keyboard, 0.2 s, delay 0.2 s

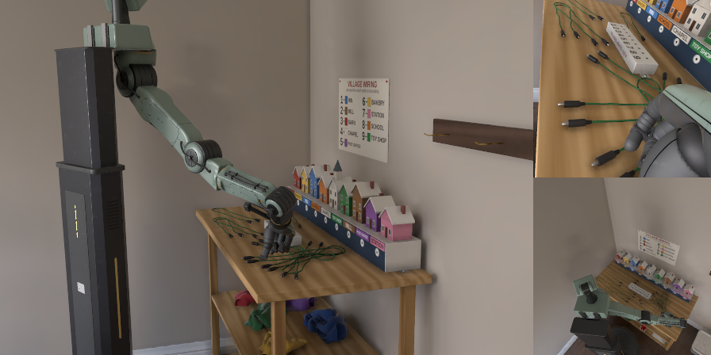R -4 566 1808, -29 95 11, 35 -1 94, 23, tips 22 27 129, 22 86 131, 8 52 89, -13 48 80. Base. Camera 613, 0 17 99, 100 2 0

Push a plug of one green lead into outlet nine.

> a2 f11 w15
